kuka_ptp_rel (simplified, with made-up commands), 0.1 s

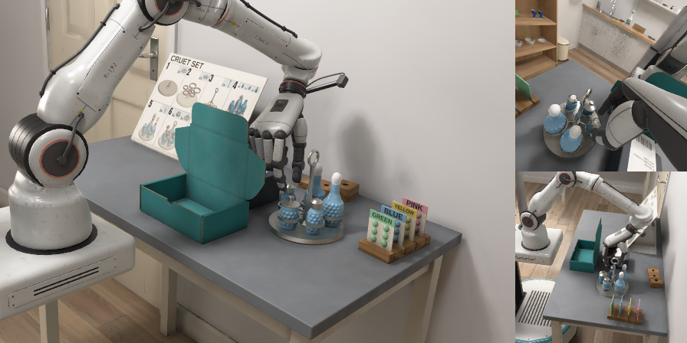R joints 10 32 83 -62 121 128, 541 -199 906, 4 -21 -98, -99 -14 -1, 22, tips 21 37 177, 21 97 178, 9 62 104, -14 58 91, -31 56 82. Torso joints 426. Base. Camera -476 -986 1388, 71 62 -35, 68 -73 8

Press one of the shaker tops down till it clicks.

PTP_REL {A1 -1.00, A2 0.31, A3 -1.41, A4 -5.19, A5 4.52, A6 -6.29}
GRIP(21.5)
SET_little({little_x 0.0, little_y 0.0, little_z 1.3})
